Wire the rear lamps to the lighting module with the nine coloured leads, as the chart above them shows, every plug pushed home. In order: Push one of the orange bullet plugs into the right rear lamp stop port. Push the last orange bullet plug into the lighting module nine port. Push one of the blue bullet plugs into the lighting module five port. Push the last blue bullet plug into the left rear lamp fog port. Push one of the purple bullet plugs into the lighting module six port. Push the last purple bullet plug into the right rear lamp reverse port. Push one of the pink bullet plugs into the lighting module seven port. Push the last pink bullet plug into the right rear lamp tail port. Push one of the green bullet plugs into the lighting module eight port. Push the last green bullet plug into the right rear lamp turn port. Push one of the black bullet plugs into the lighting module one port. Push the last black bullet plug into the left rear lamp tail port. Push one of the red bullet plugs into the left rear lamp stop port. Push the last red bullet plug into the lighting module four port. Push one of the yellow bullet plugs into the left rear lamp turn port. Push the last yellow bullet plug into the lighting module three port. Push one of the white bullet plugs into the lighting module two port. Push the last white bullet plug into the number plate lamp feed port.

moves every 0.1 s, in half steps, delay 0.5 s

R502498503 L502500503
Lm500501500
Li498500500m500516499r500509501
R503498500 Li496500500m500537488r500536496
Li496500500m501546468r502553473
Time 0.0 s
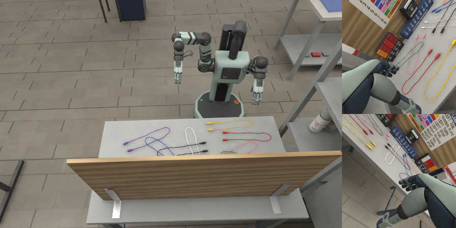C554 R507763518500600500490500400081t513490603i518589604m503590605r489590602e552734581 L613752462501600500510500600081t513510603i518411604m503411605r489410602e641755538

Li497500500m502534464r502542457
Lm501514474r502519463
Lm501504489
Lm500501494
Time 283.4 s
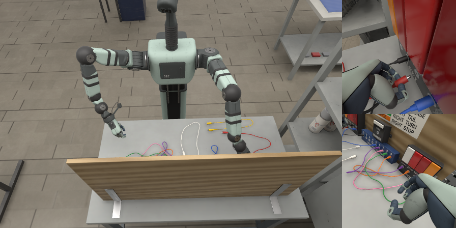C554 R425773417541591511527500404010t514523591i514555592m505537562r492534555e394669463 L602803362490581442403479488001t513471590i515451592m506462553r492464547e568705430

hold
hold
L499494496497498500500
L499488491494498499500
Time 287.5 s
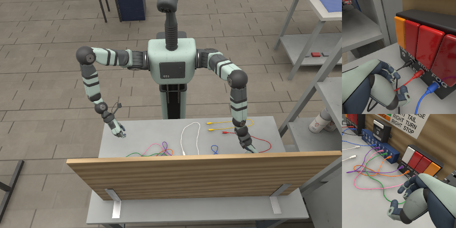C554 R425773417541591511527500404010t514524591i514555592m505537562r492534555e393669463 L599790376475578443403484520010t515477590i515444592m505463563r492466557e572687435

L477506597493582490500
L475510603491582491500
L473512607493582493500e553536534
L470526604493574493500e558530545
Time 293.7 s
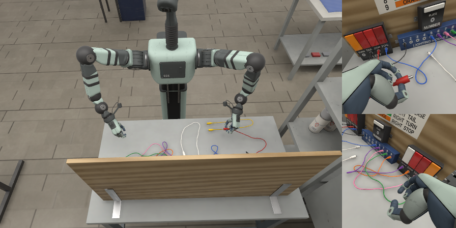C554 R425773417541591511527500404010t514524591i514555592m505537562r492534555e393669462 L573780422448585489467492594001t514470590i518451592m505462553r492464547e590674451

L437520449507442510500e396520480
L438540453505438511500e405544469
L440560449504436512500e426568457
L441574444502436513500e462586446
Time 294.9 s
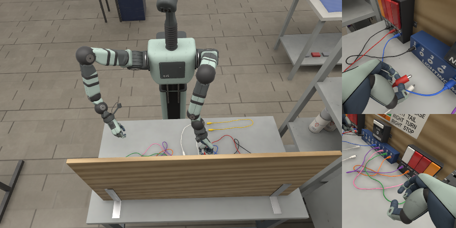C554 R425773417541591511527500404010t514523591i514555592m505537562r492534555e393669463 L536789382470579446405468506001t514470589i515451591m505462552r492464547e534681435

Lt502491496i502510495m500499499
Lt502492497i502509496
L500498497500498500500t502492496
L500498483500496500500m500500501
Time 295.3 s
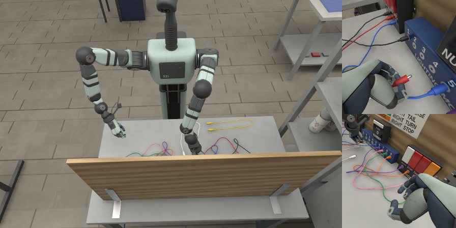C554 R425774417541591511527500404010t514524591i514555592m505537562r492534555e393669463 L532802370476578442406466493001t514470589i515451591m505462552r492464547e532700430

L500498468501494502500
L498500462503494500500
L499498464503494500500
L500498473
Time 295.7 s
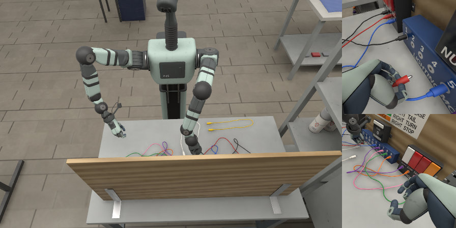C554 R425773417541591511527500404010t514524591i514555592m505537562r492534555e393669463 L532802370476578442406466493002t514471590i516450592m505462552r491463546e532700430

L503498481
L504500488
L503498490
hold
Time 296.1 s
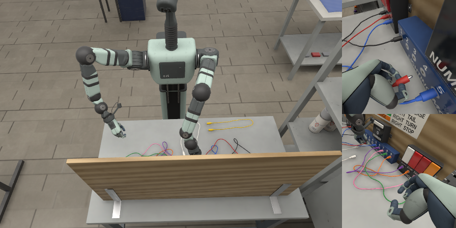C554 R425773417541591511527500404010t514524591i514555592m505537562r492534555e393669463 L531803363478579442407466489002t514471590i516450592m505462553r491463546e530705430

Lt502490495i501511494
Lt503488494i502513492
Lt503486493i502514491
Lt504484491i504516489
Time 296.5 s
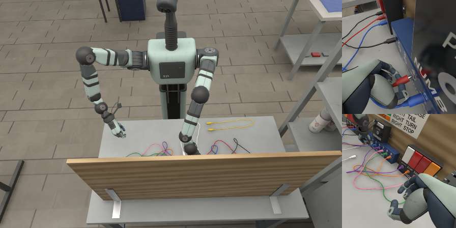C554 R425773417541591511527500404010t514524591i514555592m505537562r492534555e393669463 L531803359478579443407466488002t514471590i516450592m505462553r491463546e530708430

Lt504482489i504518488
L502492496497498500500
L504488492
L505486489494496499500
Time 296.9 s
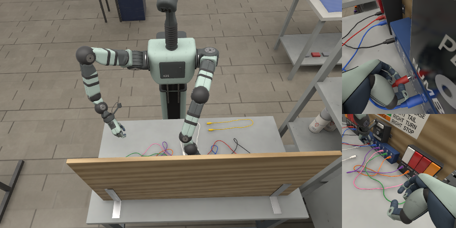C554 R425773417541591511527500404010t514524591i514555592m505537562r492534555e393669463 L531803359478579443407466488002t513471590i515450592m505462553r491463546e530708430

L507486485492496499500
L505488482492496499500
L505488479492498499500
L504488478
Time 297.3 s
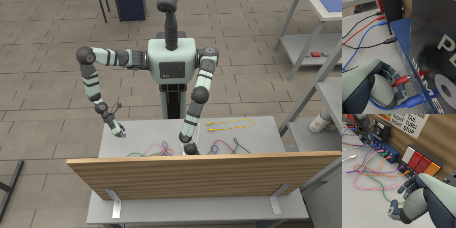C554 R425773417541591511527500404010t514524591i514555592m505537562r492534555e393669463 L531802358479579442407466487001t513470589i515451591m505462553r491463546e529708430

L504488475493500500500
Lt506481489
hold
hold
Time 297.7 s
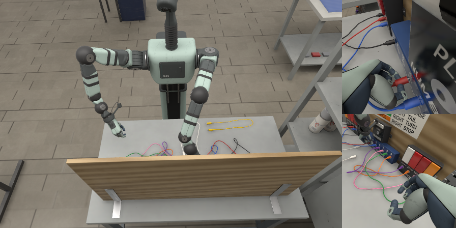C554 R425773417541591511527500404010t514524591i514555592m505537562r492534555e393669463 L531802358481577440407466486001t511470589i515450591m505462553r491463546e529709430

L503494490497500500500t507483490i504517489m500501501r500501501
L502494499t506491495i502510494m500501504r501501504
L501496502t504502500i500499499m500500505r501501505
L502494506t503507501i499495500m500501506r501503506
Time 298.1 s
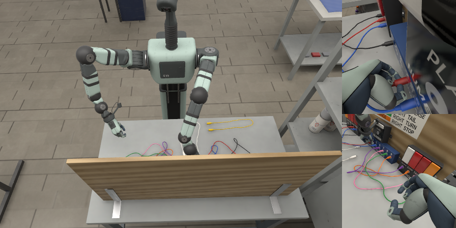C554 R425773417541591511527500404010t514524591i514555592m505537562r492534555e394669463 L531801356481576438407466487001t510470589i515450591m505462553r491463546e529710430

L501478519t503507501i499495500r500502507
L504460537500502500500i500496500m500500505r500501507
L512450562500516497500t501502500i500498500m500500503e537416501
L520448584500532493500i500500501r500499500e561408504
L528460600500550490500i500501500e566412510
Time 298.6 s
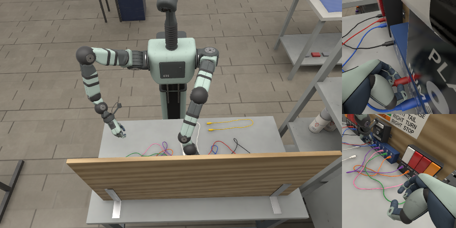C554 R425773417541591512527500404010t514524591i514555592m505537562r492534555e394669462 L531801356481576437407466487002t512470589i515449591m505463556r492465549e529710430

L540478613502564486500t500499500e558424516
L548496620501572484500e555444515
L548504620499574484500
L543508604498566487500
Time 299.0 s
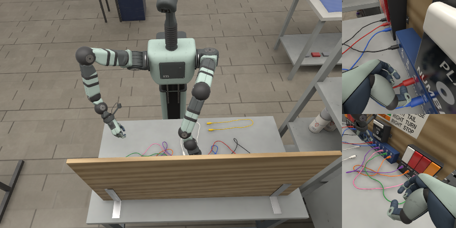C554 R424774417541591511527500404010t514524591i514555592m505537562r492534555e393669463 L533793365478576439406468494011t515477590i515444592m505463562r492467557e536693430

L535506581498554490500
L529506565496546491500
L528504561494544492500
L526504558495540493500
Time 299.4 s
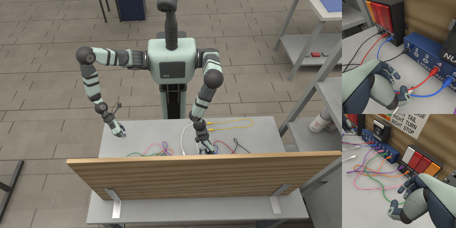C554 R425773417541591511527500404010t514524591i514555592m505537562r492534555e393669463 L540790388461579453410477537010t515476590i515444592m505463562r492466556e548680433

L525502553495538493500
L524502549494536495500
L526502550494536495500
L528504561492542496500
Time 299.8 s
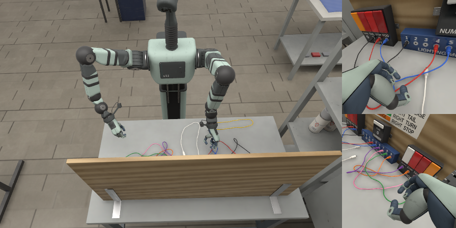C554 R425773417541591511527500404010t514524591i514555592m505537562r492534555e393669463 L547791405453582469428485568010t515476590i515444592m505463562r492466556e562680435

L532506573489548495500
L537510581487550495500
L532526585488544494500e567558546
L525542580491538494500e548568537
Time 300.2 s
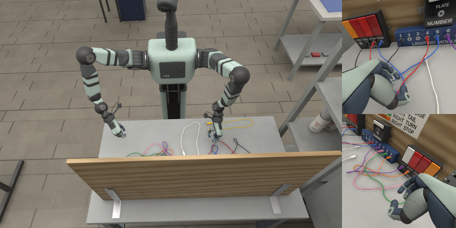C554 R425773417541591511527500404010t514524591i514555592m505537562r492534555e393669463 L551792415450584478445490583010t515476590i515444592m505463562r492466556e577685438

L509552555495524496500
L497552524
L495536506
hold
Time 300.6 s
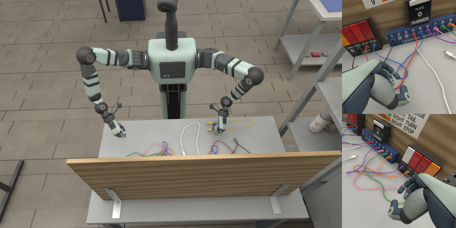C554 R425773417541591511527500404010t514524591i514555592m505537562r492534555e393669463 L558794430448585489473496596010t515476590i515444592m505463562r492466556e598695448

hold
hold
L497500502t500498500i500503500
L496504501t500498499i501503499r500500499
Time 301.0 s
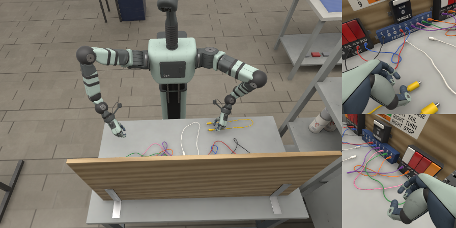C554 R425773417541591511527500404010t514524591i514555592m505537562r492534555e393669462 L561803441449586495491500600010t515476590i515444592m505463562r492466556e606708454

L493506500t499500500i500501500r500501500
L491508501i500501500
L490508500500498500500t500495499i500506498m500500499r500500499
L491508501t500499500i500501500m499500500r500499500
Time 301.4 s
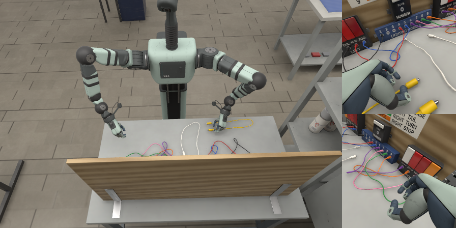C554 R425773417541591511527500404010t514524591i514555592m505537562r492534555e393669462 L560805441449586495491500600010t515476590i515445592m505463562r492466556e606710454

L491506501t500498500i500502500m499500500
L491506501t500501501i499498501m500500501
L491508501i500498501
L493508500
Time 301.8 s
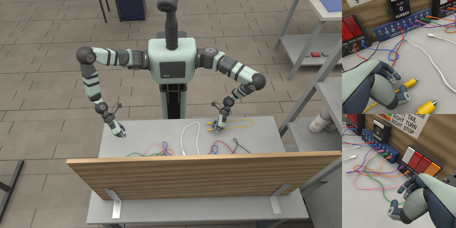C554 R425773417541591511527500404010t514523591i514555592m505537562r492534555e393669462 L559807441449586495491500600008t514475590i515447591m505463562r492467556e605712453

L498508501
L500508500
L498508501
L498510501
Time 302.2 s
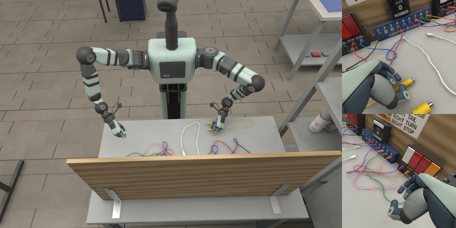C554 R425773417541591511527500404010t514524591i514555592m505537562r492534555e393669462 L557808441449586495490500600004t514473590i515449591m505464562r492466556e605715453

L500510503
L500510503
L500498503
hold
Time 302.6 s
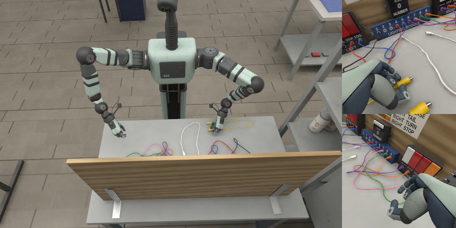C554 R425773417541591511527500404010t514524591i514555592m505537562r492534555e393669462 L556810441449586495490500600006t514474591i515447592m505464563r492466556e604717453

hold
L501500502
hold
hold
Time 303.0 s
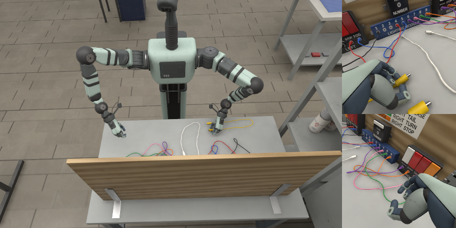C554 R425773417541591511527500404010t514523591i514555592m505537562r492534555e393669462 L556811441449586494490500600005t515473590i515447592m505464562r492466556e604718453

Lt500499500i500502500
Lt500495500i500505500
Li500505500
Lt500499499i500502499
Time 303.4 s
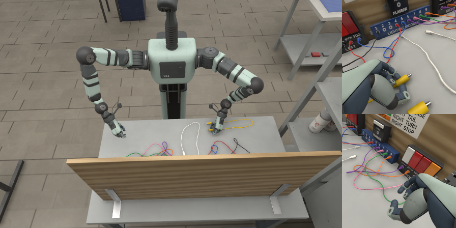C554 R425773417541591511527500404010t514524591i514555592m505537562r492534555e393669462 L556811441449586495490500600006t515474590i515447592m505464562r492466556e604717453

Lt500495497i501506496m500500498r500500498
Lt501490494i502510493m500500497
Lt501491495i502508495r500500497
Lt501493497i501507497m500500497
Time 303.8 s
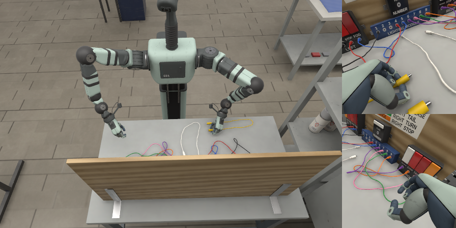C554 R425773417541591511527500404010t514524591i514555592m505537562r492534555e393669462 L556811441449586495490500600003t515472591i515449592m505464562r492466556e604717453

Lt501496498i501504498r500500498
Lm500500497r500500498
Li501504498r500500498
Lm500500497r500500498
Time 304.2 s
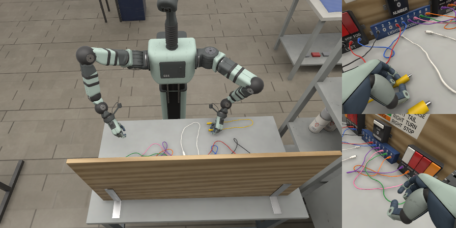C554 R425773417541591511527500404010t514524591i514555592m505537562r492534555e393669462 L556811441449586495490500600002t514472590i515450591m505463561r492466554e604717453

hold
L501496502m500500498r500500498
L503478498t501493497i501507496m500499498
L509456491t501492497i501508496r500499498
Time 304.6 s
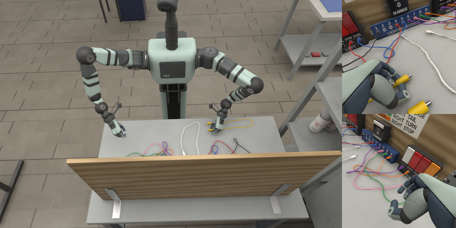C554 R425773417541591511527500404010t514524591i514555592m505537562r492534555e393669462 L556811441449586495490500600002t515472590i515450591m505463556r492466550e604717453

L524432476501496502500
L542418459502490503500
L552410449502482503500r499499499
L555408449504472502500e457380494
L557406448504464502500t501490495i502510495e442382497
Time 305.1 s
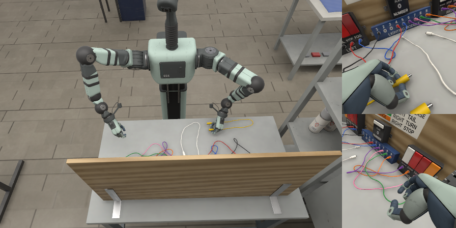C554 R425773417541591511527500404010t514523591i514555592m505537562r492534555e393669462 L557807440449586495490500600002t515471590i515450591m505463553r492465548e605712453

L559408449505460504500t501488494i502512494
L561412448506456505500t502486493i503513493
L563414446506450505500t502484491i503515491
L569426445506444505500
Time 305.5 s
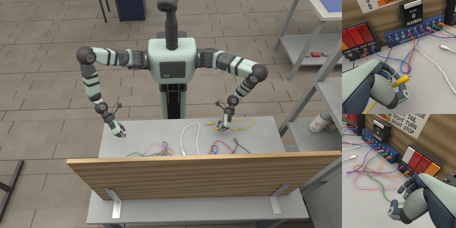C554 R425773417541591511527500404010t514523591i514555592m505537562r492534555e393669462 L567789430448585490478498597002t515471590i515450591m505462553r491464547e600688452

L575442443507438507500t502485492
L580476439506434508500t502483491i503516490
L582510440504432509500t503483490i504517489
L581546441502436510500i503517489
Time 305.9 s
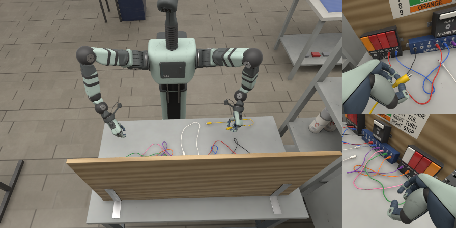C554 R425773417541591511527500404010t514524591i514555592m505537562r492534555e393669463 L580771418451584477449494585002t515471589i515451591m505462553r491464547e584666453

L579568442501442509500
L575580443502446506500
L569584442502450506500
L566584441500452507500
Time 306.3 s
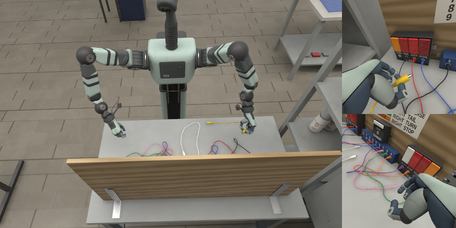C554 R425773417541591511527500404010t514524591i514555592m505537562r492534555e393669463 L596764405461583460417487554001t514470589i515451591m505462553r491464547e568661449

L564586441499456506500
L559586441501466504500
L550582443500476503500
L534570451501486502500
